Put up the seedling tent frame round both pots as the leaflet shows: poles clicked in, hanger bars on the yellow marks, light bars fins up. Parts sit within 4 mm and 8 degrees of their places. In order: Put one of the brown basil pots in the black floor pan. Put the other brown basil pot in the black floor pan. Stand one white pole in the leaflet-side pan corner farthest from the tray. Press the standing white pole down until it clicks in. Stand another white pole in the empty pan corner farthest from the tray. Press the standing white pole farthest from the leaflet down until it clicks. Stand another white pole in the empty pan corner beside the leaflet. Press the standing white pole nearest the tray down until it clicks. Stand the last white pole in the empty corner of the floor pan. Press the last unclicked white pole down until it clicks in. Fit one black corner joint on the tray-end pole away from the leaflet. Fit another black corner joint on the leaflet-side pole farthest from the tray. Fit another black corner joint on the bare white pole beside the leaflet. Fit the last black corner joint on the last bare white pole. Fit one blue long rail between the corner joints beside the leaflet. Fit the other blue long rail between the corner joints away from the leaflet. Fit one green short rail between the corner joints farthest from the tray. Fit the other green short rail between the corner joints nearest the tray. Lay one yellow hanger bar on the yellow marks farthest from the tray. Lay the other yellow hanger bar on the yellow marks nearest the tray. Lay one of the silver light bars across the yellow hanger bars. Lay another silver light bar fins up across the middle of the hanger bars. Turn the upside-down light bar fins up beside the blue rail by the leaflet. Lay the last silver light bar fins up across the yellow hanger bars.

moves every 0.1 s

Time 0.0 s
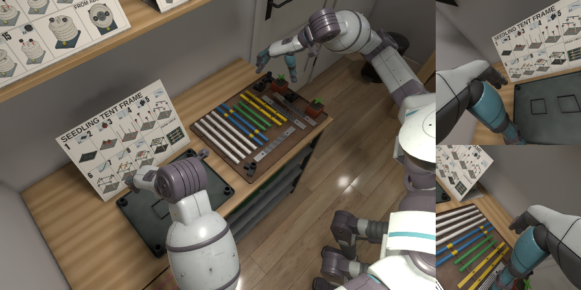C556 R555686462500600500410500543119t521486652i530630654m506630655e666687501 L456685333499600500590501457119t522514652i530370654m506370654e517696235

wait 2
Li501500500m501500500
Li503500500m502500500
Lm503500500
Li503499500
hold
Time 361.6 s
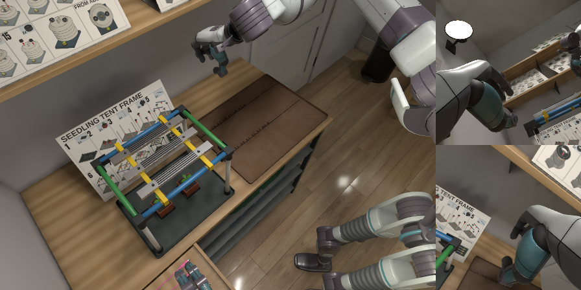C556 R491647426493600505433492574027t524525634i525591635m508554593e596597483 L483667275442516579509599486040t521472653i534412654m509412654e590645155

hold
hold
hold
hold
hold
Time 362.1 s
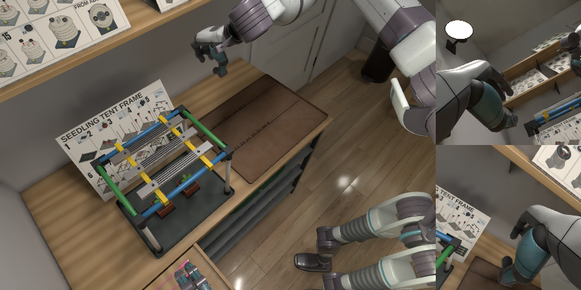C556 R491647426493600506433491574027t524525634i525591635m508554593e596597483 L483667275442516579509599487040t521472653i534412654m509412654e589645155

R500500500
hold
hold
hold
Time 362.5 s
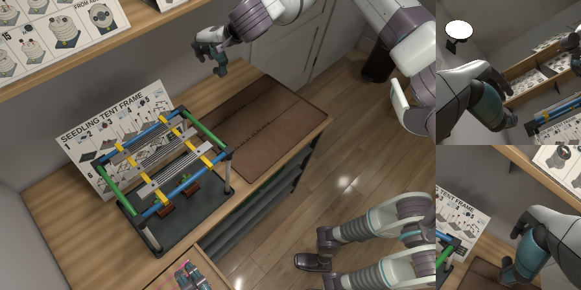C556 R491647425493600506433491574027t524525634i525591635m508554593e596597483 L483667275442516579510599487040t521472653i534412654m509412654e589645155

hold
hold
hold
hold
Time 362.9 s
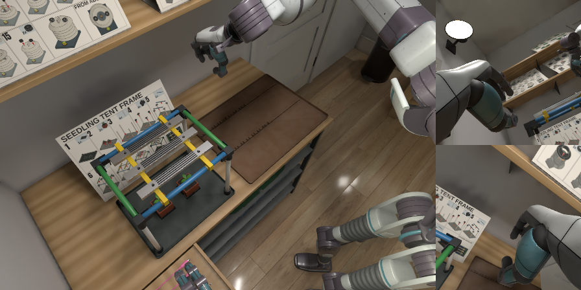C556 R491647426493600506433491574027t524525634i525591635m508554593e596597483 L483667275442516579510599487040t521472653i534412654m509412654e589645155

done
